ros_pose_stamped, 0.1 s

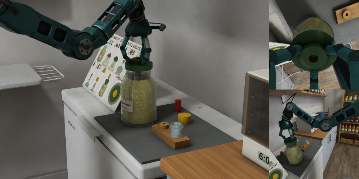R 598 282 260, -1 -1 -100, -67 -75 1, 52, tips 0 -35 151, 29 17 151, -29 17 151. Base. Camera 116 -1259 663, 28 91 -31, 96 -29 -1
pose: {position: {x: 0.5978, y: 0.2819, z: 0.2597}, orientation: {x: 0.934, y: -0.357, z: -0.001, w: 0.005}}
gripper: {position: 0.0517}
thumb: {thumb_x: 0.0000, thumb_y: -0.0350, thumb_z: 0.1510}
index: {index_x: 0.0291, index_y: 0.0168, index_z: 0.1513}
middle: {middle_x: -0.0293, middle_y: 0.0169, middle_z: 0.1510}
base: {forward: 0.0000, left: 0.0000, turn_left: 0.000}

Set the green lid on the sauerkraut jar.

pose: {position: {x: 0.5988, y: 0.2828, z: 0.2596}, orientation: {x: 0.989, y: -0.151, z: 0.001, w: 0.005}}
gripper: {position: 0.0545}
thumb: {thumb_x: 0.0000, thumb_y: -0.0360, thumb_z: 0.1512}
index: {index_x: 0.0298, index_y: 0.0173, index_z: 0.1514}
middle: {middle_x: -0.0304, middle_y: 0.0174, middle_z: 0.1512}
base: {forward: 0.0001, left: 0.0000, turn_left: 0.000}
